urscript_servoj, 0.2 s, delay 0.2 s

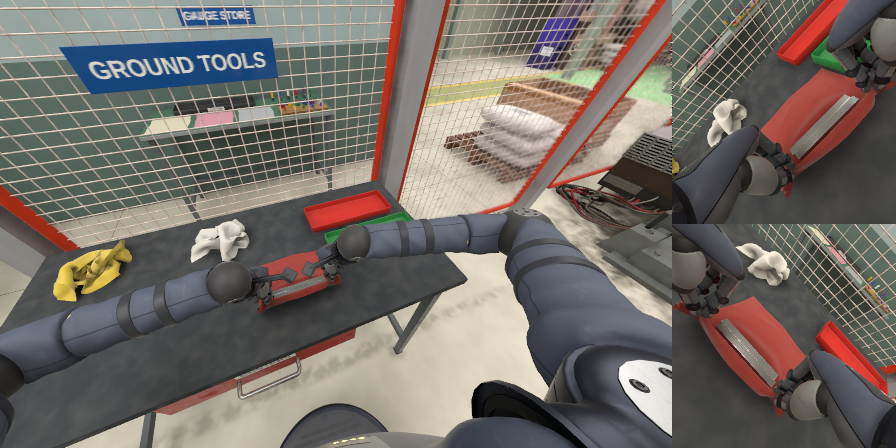R joints 69 41 -91 117 44 -70 63, 467 -96 921, -15 -5 -99, 93 32 -16, 0, tips 15 40 125, 21 51 126, 4 49 126, -12 47 122, -27 49 110. L joints 62 38 -86 120 37 -83 78, 448 85 917, -16 1 -99, -98 8 16, 0, tips 16 -40 125, 23 -52 126, 6 -50 127, -13 -47 122, -27 -49 109. Torso joints 765. Base. Head -15 45. Camera 129 -21 1479, 68 -18 -71, -26 -97 0
servoj([1.1975, 0.7223, -1.5855, 2.0335, 0.7678, -1.2172, 1.1013]) # right
rq_move(255) # right
set_thumb([0.015, 0.040, 0.125]) # right
set_index([0.021, 0.051, 0.126]) # right
set_middle([0.004, 0.049, 0.126]) # right
set_ring([-0.012, 0.047, 0.122]) # right
set_little([-0.027, 0.049, 0.110]) # right
servoj([1.0780, 0.6572, -1.4947, 2.0861, 0.6470, -1.4489, 1.3634]) # left
rq_move(255) # left
set_thumb([0.016, -0.040, 0.125]) # left
set_index([0.023, -0.052, 0.126]) # left
set_middle([0.006, -0.050, 0.127]) # left
set_ring([-0.013, -0.047, 0.122]) # left
set_little([-0.027, -0.049, 0.109]) # left
set_torso([0.765])
set_base([0.000, 0.000, 0.0000])
set_head([-0.2603, 0.7859])

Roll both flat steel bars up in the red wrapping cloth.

servoj([1.2540, 0.6451, -1.5880, 1.8523, 0.9410, -1.2043, 0.9769]) # right
set_thumb([0.020, 0.076, 0.105]) # right
set_index([0.019, 0.030, 0.116]) # right
set_middle([0.005, 0.037, 0.120]) # right
servoj([1.1242, 0.6255, -1.4777, 1.9382, 0.7921, -1.4074, 1.2539]) # left
rq_move(254) # left
set_thumb([0.020, -0.077, 0.105]) # left
set_index([0.019, -0.032, 0.116]) # left
set_middle([0.005, -0.037, 0.119]) # left
set_ring([-0.013, -0.048, 0.122]) # left
set_base([0.000, 0.000, 0.0002])
set_head([-0.2588, 0.7867])
